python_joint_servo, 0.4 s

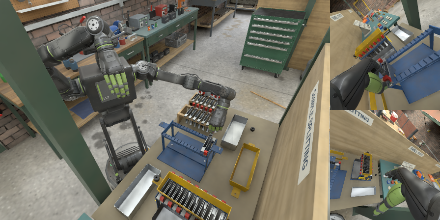R joints 143 11 -89 73 -76 98 -116, 427 10 625, 0 0 -100, 100 0 0, 96, tips 15 -12 123, 21 106 124, 4 106 125, -13 107 122, -28 104 102. L joints 59 57 -35 63 94 -89 -62, 530 430 240, 1 0 -100, -50 86 0, 3, tips 15 -34 124, 16 -58 126, 6 -45 63, -10 -43 56, -22 -42 50. Torso joints 453. Base. Camera 1046 -87 1024, -68 31 -67, 45 89 -5
right.servo_j([2.492, 0.189, -1.554, 1.282, -1.330, 1.711, -2.028])
right.gripper.move(0.096)
right.move_thumb(0.015, -0.012, 0.123)
right.move_index(0.021, 0.106, 0.124)
right.move_middle(0.004, 0.106, 0.125)
right.move_ring(-0.013, 0.107, 0.122)
right.move_little(-0.028, 0.104, 0.102)
left.servo_j([1.028, 0.988, -0.606, 1.097, 1.649, -1.549, -1.076])
left.gripper.move(0.003)
left.move_thumb(0.015, -0.034, 0.124)
left.move_index(0.016, -0.058, 0.126)
left.move_middle(0.006, -0.045, 0.063)
left.move_ring(-0.010, -0.043, 0.056)
left.move_little(-0.022, -0.042, 0.050)
torso.move(0.453)
base.move(0.000, 0.000, 0.000)

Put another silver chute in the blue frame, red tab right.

left.servo_j([1.024, 0.987, -0.605, 1.094, 1.650, -1.546, -1.081])
left.gripper.move(0.000)
left.move_thumb(0.015, -0.042, 0.122)
left.move_index(0.018, -0.047, 0.122)
left.move_ring(-0.010, -0.044, 0.056)
left.move_little(-0.021, -0.041, 0.051)
